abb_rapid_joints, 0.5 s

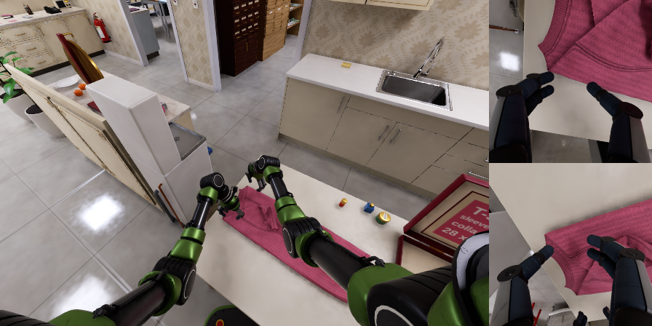R joints -6 30 57 25 -54 138, 693 -122 85, 0 0 -100, -79 -62 0, 50, tips 0 -34 145, 12 33 146, -12 33 146. L joints -17 19 73 40 -99 83, 530 14 87, 0 0 -100, -47 -88 0, 50, tips 0 34 145, 12 -33 147, -12 -33 147. Torso joints 734. Base. Head -6 49. Camera 112 -8 937, 65 -6 -75, -10 -100 0
T_ROB_R: MoveAbsJ [-5.6,29.7,56.8,25.4,-54.0,138.3], vmax, fine, tool0;
T_ROB_R: g_MoveTo 50.0;
T_ROB_R: Set_thumb [0.0,-34.4,145.1];
T_ROB_R: Set_index [11.5,32.6,146.4];
T_ROB_R: Set_middle [-11.5,32.7,146.4];
T_ROB_L: MoveAbsJ [-16.7,19.1,73.5,39.6,-99.1,83.1], vmax, fine, tool0;
T_ROB_L: g_MoveTo 49.5;
T_ROB_L: Set_thumb [0.0,33.9,145.3];
T_ROB_L: Set_index [11.5,-32.7,146.5];
T_ROB_L: Set_middle [-11.5,-32.7,146.6];
Set_torso [733.6];
Set_base [0.0,0.0,0.0];
Set_head [-5.7,48.8];

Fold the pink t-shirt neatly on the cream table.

T_ROB_R: MoveAbsJ [-6.2,33.1,43.6,31.7,-47.5,127.4], vmax, fine, tool0;
T_ROB_R: g_MoveTo 49.9;
T_ROB_R: Set_thumb [0.0,-34.7,145.1];
T_ROB_R: Set_index [11.5,32.8,146.4];
T_ROB_R: Set_middle [-11.5,33.0,146.4];
T_ROB_L: MoveAbsJ [-16.7,22.6,61.0,38.3,-95.0,73.8], vmax, fine, tool0;
T_ROB_L: g_MoveTo 49.9;
T_ROB_L: Set_index [11.5,-32.9,146.5];
T_ROB_L: Set_middle [-11.5,-32.9,146.6];
